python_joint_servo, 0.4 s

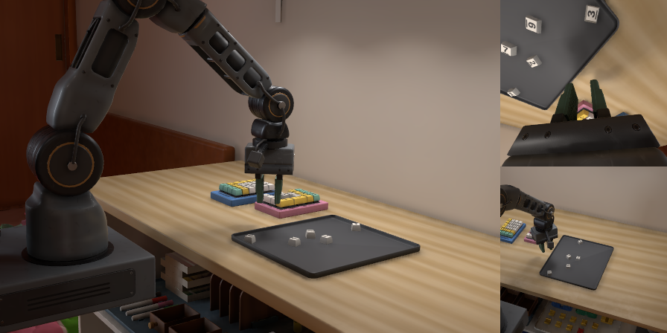R joints 8 18 115 0 47 122, 457 -55 74, 0 0 -100, -76 65 0, 24. Torso joints 375. Base. Camera -307 -1103 407, 55 81 -21, 83 -56 2
arm.servo_j([0.138, 0.311, 2.014, 0.003, 0.813, 2.137])
arm.gripper.move(0.024)
torso.move(0.375)
base.move(0.000, 0.000, 0.000)

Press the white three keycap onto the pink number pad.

arm.servo_j([0.285, 0.232, 2.235, 0.003, 0.673, 2.312])
